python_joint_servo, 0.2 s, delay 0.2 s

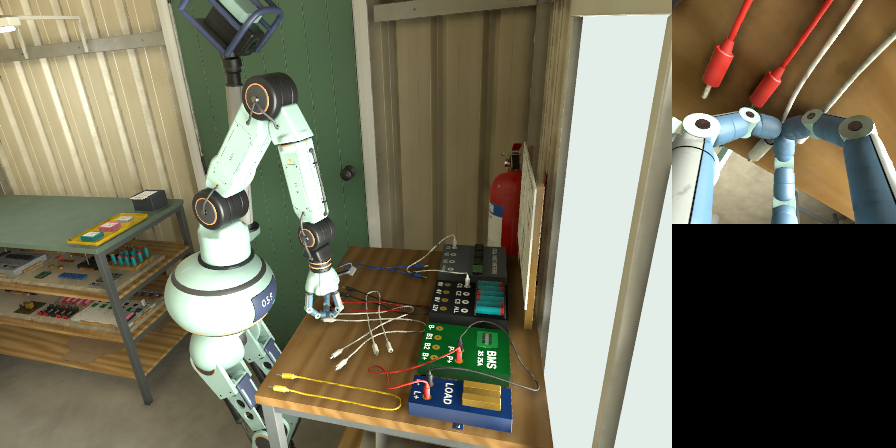R joints 12 26 139 8 10 57, 296 -70 7, -1 0 -100, 23 -97 0, 0, tips 0 -11 133, 6 3 134, -5 3 133. Torso joints 299. Base. Camera 714 -1019 711, -33 86 -39, 94 32 -9
arm.servo_j([0.215, 0.456, 2.423, 0.132, 0.166, 0.992])
arm.gripper.move(0.000)
arm.move_thumb(0.000, -0.011, 0.133)
arm.move_index(0.006, 0.003, 0.134)
arm.move_middle(-0.005, 0.003, 0.133)
torso.move(0.299)
base.move(0.000, 0.000, 0.000)

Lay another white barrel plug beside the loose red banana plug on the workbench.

arm.gripper.move(0.024)
arm.move_thumb(0.000, -0.021, 0.132)
arm.move_index(0.018, 0.010, 0.133)
arm.move_middle(-0.018, 0.011, 0.132)
